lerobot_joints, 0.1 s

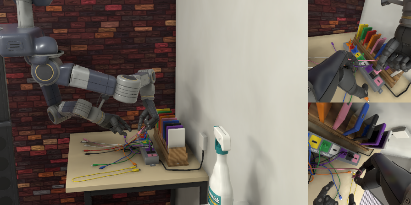R joints 18 76 -89 71 69 -101 76, 480 -108 146, -60 1 -80, 70 -48 -53, 0, tips 15 37 124, 17 54 126, 6 44 67, -10 41 58, -21 40 53. L joints -16 18 -58 94 -41 -96 145, 423 -74 131, 63 -44 -65, -51 -86 9, 43, tips 15 -8 119, 15 -88 122, 6 -44 71, -10 -41 61, -22 -40 56. Torso joints 645. Base. Camera -72 -1752 739, 34 91 -26, 94 -35 -1
{"right_j1.pos": 18.4, "right_j2.pos": 75.9, "right_j3.pos": -88.9, "right_j4.pos": 71.0, "right_j5.pos": 69.0, "right_j6.pos": -101.0, "right_j7.pos": 75.8, "right_grip.pos": 0, "right_thumb_x.pos": 14.8, "right_thumb_y.pos": 36.5, "right_thumb_z.pos": 124.0, "right_index_x.pos": 16.7, "right_index_y.pos": 54.4, "right_index_z.pos": 125.9, "right_middle_x.pos": 6.4, "right_middle_y.pos": 43.6, "right_middle_z.pos": 66.5, "right_ring_x.pos": -9.5, "right_ring_y.pos": 40.6, "right_ring_z.pos": 58.1, "right_little_x.pos": -21.2, "right_little_y.pos": 39.9, "right_little_z.pos": 52.9, "left_j1.pos": -16.2, "left_j2.pos": 17.5, "left_j3.pos": -57.8, "left_j4.pos": 94.3, "left_j5.pos": -40.9, "left_j6.pos": -96.0, "left_j7.pos": 145.0, "left_grip.pos": 45, "left_thumb_x.pos": 15.4, "left_thumb_y.pos": -8.1, "left_thumb_z.pos": 118.6, "left_index_x.pos": 14.8, "left_index_y.pos": -87.9, "left_index_z.pos": 121.7, "left_middle_x.pos": 6.4, "left_middle_y.pos": -44.5, "left_middle_z.pos": 70.6, "left_ring_x.pos": -10.0, "left_ring_y.pos": -41.3, "left_ring_z.pos": 60.8, "left_little_x.pos": -21.6, "left_little_y.pos": -39.7, "left_little_z.pos": 56.2, "t1.pos": 644.6, "forward.pos": 0.0, "left.pos": 0.0, "turn_left.pos": 0.0}

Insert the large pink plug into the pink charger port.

{"right_j1.pos": 21.8, "right_j2.pos": 75.7, "right_j3.pos": -94.1, "right_j4.pos": 79.3, "right_j5.pos": 58.9, "right_j6.pos": -94.8, "right_j7.pos": 75.9, "right_grip.pos": 0, "right_thumb_x.pos": 16.3, "right_thumb_y.pos": 48.1, "right_thumb_z.pos": 120.3, "right_index_x.pos": 18.4, "right_index_y.pos": 42.4, "right_index_z.pos": 121.6, "right_middle_x.pos": 6.4, "right_middle_y.pos": 43.6, "right_middle_z.pos": 64.6, "right_ring_x.pos": -9.6, "right_ring_y.pos": 40.9, "right_ring_z.pos": 57.3, "right_little_x.pos": -21.1, "right_little_y.pos": 40.4, "right_little_z.pos": 51.7, "left_j1.pos": -19.1, "left_j2.pos": 18.6, "left_j3.pos": -59.4, "left_j4.pos": 87.1, "left_j5.pos": -43.6, "left_j6.pos": -97.0, "left_j7.pos": 145.2, "left_grip.pos": 50, "left_thumb_x.pos": 16.6, "left_thumb_y.pos": -3.8, "left_thumb_z.pos": 124.5, "left_index_x.pos": 14.8, "left_index_y.pos": -90.9, "left_index_z.pos": 125.8, "left_middle_x.pos": 6.4, "left_middle_y.pos": -43.6, "left_middle_z.pos": 72.9, "left_ring_x.pos": -9.9, "left_ring_y.pos": -41.1, "left_ring_z.pos": 62.6, "left_little_x.pos": -21.6, "left_little_y.pos": -39.7, "left_little_z.pos": 58.2, "t1.pos": 644.6, "forward.pos": -0.2, "left.pos": -0.2, "turn_left.pos": 0.0}
